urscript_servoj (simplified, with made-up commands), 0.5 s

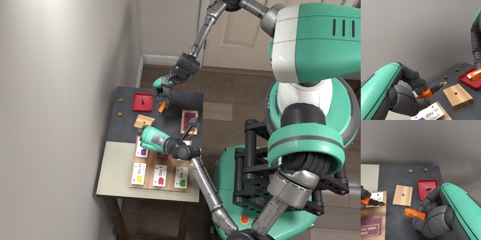R joints 98 48 -98 119 57 -74 113, 489 -82 818, -10 36 -93, 85 -46 -27, 4, tips 15 33 124, 16 60 125, 7 44 68, -10 41 61, -21 40 55. L joints 41 48 -56 120 4 -41 74, 529 40 799, 34 -43 -84, -89 14 -43, 10, tips 15 -32 125, 25 -58 126, 6 -58 126, -10 -43 57, -21 -39 53. Torso joints 181. Base. Camera 381 687 1988, 3 -52 -85, -99 -11 4
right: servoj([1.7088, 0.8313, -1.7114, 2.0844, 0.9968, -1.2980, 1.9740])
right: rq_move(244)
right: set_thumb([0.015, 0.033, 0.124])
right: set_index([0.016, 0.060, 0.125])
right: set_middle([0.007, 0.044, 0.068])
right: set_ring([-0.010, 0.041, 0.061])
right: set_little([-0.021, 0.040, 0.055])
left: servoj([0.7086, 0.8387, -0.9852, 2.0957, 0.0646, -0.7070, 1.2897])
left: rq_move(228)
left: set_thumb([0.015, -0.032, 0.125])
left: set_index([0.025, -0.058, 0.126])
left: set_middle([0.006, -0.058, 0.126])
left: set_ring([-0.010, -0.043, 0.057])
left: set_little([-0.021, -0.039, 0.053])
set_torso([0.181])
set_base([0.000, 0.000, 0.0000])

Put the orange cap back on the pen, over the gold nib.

right: servoj([1.7324, 0.7174, -1.7120, 1.9648, 1.0946, -1.2814, 1.8976])
right: rq_move(255)
right: set_thumb([0.015, 0.037, 0.123])
right: set_index([0.017, 0.056, 0.124])
right: set_middle([0.007, 0.044, 0.069])
right: set_ring([-0.010, 0.040, 0.061])
left: servoj([0.7320, 0.8422, -1.0106, 2.0911, 0.0400, -0.7196, 1.2257])
left: rq_move(255)
left: set_thumb([0.018, -0.054, 0.118])
left: set_index([0.022, -0.047, 0.122])
left: set_middle([0.005, -0.046, 0.120])
left: set_ring([-0.011, -0.043, 0.056])
left: set_little([-0.021, -0.040, 0.053])
set_base([0.000, 0.000, -0.0001])
